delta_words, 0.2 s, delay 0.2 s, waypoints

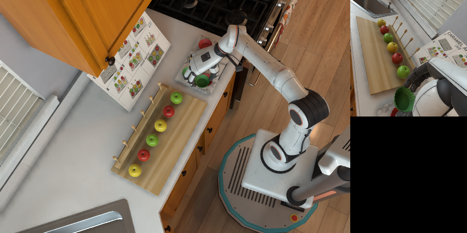R 14 1359 688, -4 100 -1, -97 -4 -24, 61, tips 22 24 177, 34 107 178, 9 107 178, -14 61 79, -31 60 72. Base. Camera 1460, -8 93 35, 100 8 0

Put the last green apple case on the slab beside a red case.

R right 46 down 7 away 89 ccw 1 tipright 1 close 14t501509499i499495500m500495499r500500500l501500500
